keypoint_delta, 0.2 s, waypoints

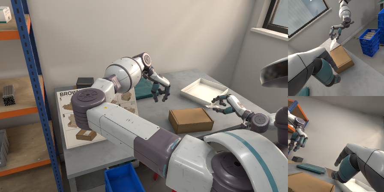R 457 627 1008, -61 53 59, -16 -81 56, 9, tips 21 37 153, 23 79 154, 9 55 93. L 128 600 1000, 1 100 0, -98 1 -22, 9, tips 22 -37 154, 23 -79 155, 9 -54 93. Base. Camera 800, 3 51 86, 100 -6 0

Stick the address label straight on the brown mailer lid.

R468502502498499499497499499t500500500i500499500m500500500 L500500500505500500496500498t500500500i500500500m500500500 B500500500
